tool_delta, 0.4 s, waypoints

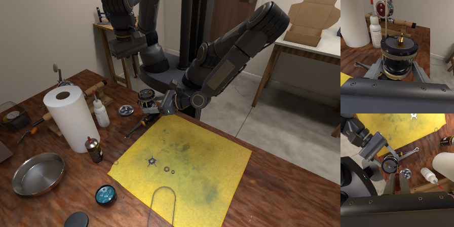R -127 353 587, 8 100 -3, -79 5 -61, 11. L -89 522 606, -91 34 25, 27 0 96, 69. Base. Camera 594, 0 69 73, 100 0 0

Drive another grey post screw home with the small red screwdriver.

R501501497500499572489 L501500500500501500490 B500500500
